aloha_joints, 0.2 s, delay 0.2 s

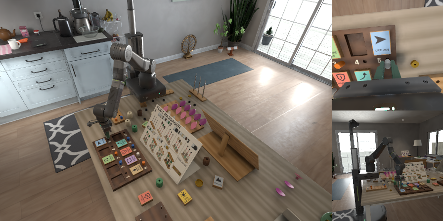R joints 51 61 76 0 43 39, 363 -480 61, 0 0 -100, -100 0 0, 18. Torso joints 532. Base. Camera 1301 -629 1042, -63 42 -65, 53 84 3
[0.891, 1.068, 1.322, 0.000, 0.749, 0.678, 0.16, 0.532, 0.000, 0.000, 0.000]

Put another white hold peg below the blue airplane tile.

[0.892, 1.090, 1.317, 0.000, 0.733, 0.678, 0.00, 0.532, 0.000, 0.000, 0.000]
